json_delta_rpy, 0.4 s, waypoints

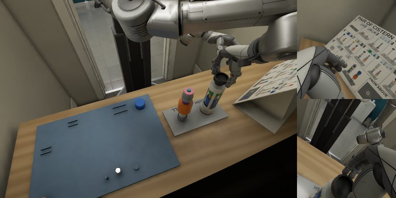R 556 167 213, 0 0 -100, -100 7 0, 53, tips 13 16 134, 25 85 135, 7 86 135, -11 44 71. L 399 362 132, 89 -6 -46, -7 -100 0, 104, tips 9 10 133, 25 -112 135, 6 -113 135, -11 -113 131. Base. Camera 845 -191 600, -59 18 -79, 33 94 -3

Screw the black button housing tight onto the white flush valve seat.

{"right": {"position": {"x": -0.1, "y": 0.5, "z": 0.1}, "rotation": {"roll": -0.2, "pitch": -0.1, "yaw": 0.0}, "grip": 0.44, "thumb": {"thumb_x": 1.0, "thumb_y": 4.5, "thumb_z": 0.0}, "index": {"index_x": 0.0, "index_y": -4.5, "index_z": 0.0}, "middle": {"middle_x": 0.0, "middle_y": -4.5, "middle_z": 0.0}, "ring": {"ring_x": 0.0, "ring_y": -0.4, "ring_z": -0.6}}, "left": {"position": {"x": -0.2, "y": 0.3, "z": 0.2}, "index": {"index_x": 0.1, "index_y": 0.0, "index_z": 0.0}, "middle": {"middle_x": 0.0, "middle_y": 0.1, "middle_z": 0.0}}, "base": {"forward": 0.0, "left": 0.1, "turn_left": 0.0}}
